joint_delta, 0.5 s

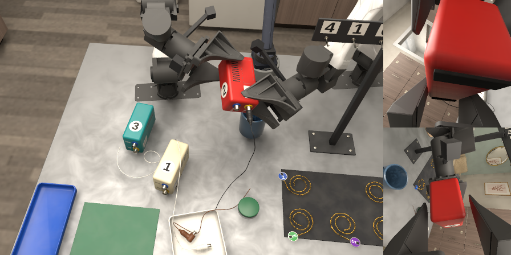R joints -1 -56 138 40 38 61, 213 -143 250, 53 79 -32, 14 29 95, 75. L joints 58 11 138 -67 93 109, 291 -132 231, 57 -81 14, -19 -29 -94, 50. Camera 785 -270 850, -57 3 -82, 7 100 -1

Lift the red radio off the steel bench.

R248566380842325169499 L500461509568495436490
